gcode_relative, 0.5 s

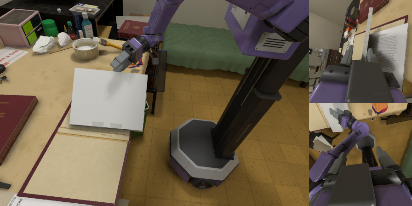R 421 55 493, 0 0 -100, 0 -100 0, 94. L 573 188 188, 60 69 -40, 3 -52 -85, 43. Camera 415 745 595, 0 -70 -72, -99 -8 9

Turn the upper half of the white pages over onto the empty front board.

T1 G91 G1 X-0.1 Y0.0 Z0.0
T2 G91 G1 X-53.5 Y55.7 Z22.7 A-15.0 B-11.0 C-8.0 S37.5
